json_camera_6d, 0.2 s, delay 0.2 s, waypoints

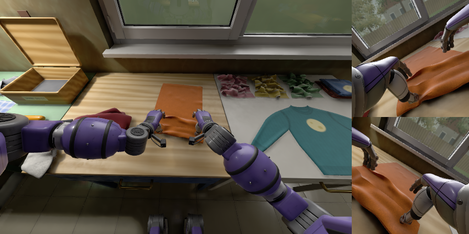R 97 37 576, -11 33 94, -2 -94 33, 75, tips 15 2 125, 21 91 126, 4 92 125, -13 92 122. L -70 32 582, 16 29 95, -11 96 -27, 52, tips 15 -13 125, 21 -81 125, 4 -80 125, -12 -81 122. Base. Head 0 53. Camera 1293, 0 -61 -79
{"right": {"position": [0.097, 0.037, 0.576], "rotation": [-0.993, -0.021, -0.113, -0.018, -0.943, 0.333], "gripper": 0.075, "thumb": [0.015, 0.002, 0.125], "index": [0.021, 0.091, 0.126], "middle": [0.004, 0.092, 0.125], "ring": [-0.013, 0.092, 0.122]}, "left": {"position": [-0.070, 0.032, 0.582], "rotation": [0.981, 0.061, -0.182, -0.110, 0.956, -0.271], "gripper": 0.052, "thumb": [0.015, -0.013, 0.125], "index": [0.021, -0.081, 0.125], "middle": [0.004, -0.080, 0.125], "ring": [-0.012, -0.081, 0.122]}, "base": [0.000, 0.000, 0.000], "head": [0.000, 0.919]}

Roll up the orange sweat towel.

{"right": {"position": [0.097, 0.060, 0.564], "rotation": [-0.994, -0.027, -0.108, -0.013, -0.936, 0.352], "gripper": 0.079, "thumb": [0.015, -0.003, 0.124], "index": [0.021, 0.092, 0.126], "middle": [0.004, 0.092, 0.125], "ring": [-0.013, 0.092, 0.122]}, "left": {"position": [-0.070, 0.064, 0.558], "rotation": [0.982, 0.064, -0.180, -0.111, 0.957, -0.269], "gripper": 0.057, "thumb": [0.015, -0.008, 0.125], "index": [0.021, -0.081, 0.125], "middle": [0.004, -0.080, 0.125], "ring": [-0.012, -0.081, 0.122]}, "base": [0.000, 0.000, 0.000], "head": [0.000, 0.909]}
